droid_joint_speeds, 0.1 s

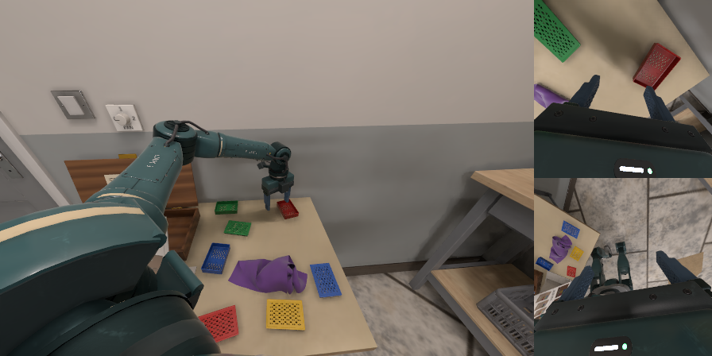R joints 155 40 -121 99 -42 100 -130, 365 -201 453, 0 0 -100, 0 -100 0, 110. L joints 98 52 -116 78 -80 71 -84, 525 364 94, 0 -1 -100, 95 -30 0, 78. Torso joints 361. Base. Head 40 33. Camera 97 57 549, 64 54 -55, 64 -77 0

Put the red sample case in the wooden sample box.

[0.00, 0.00, 0.00, 0.00, 0.00, 0.00, 0.00, 0.00, -0.45, -0.83, 0.26, -1.56, 0.29, 0.13, -1.49, 0.29, 0.000, 0.000, 0.000, 0.00, 0.00, 0.00]
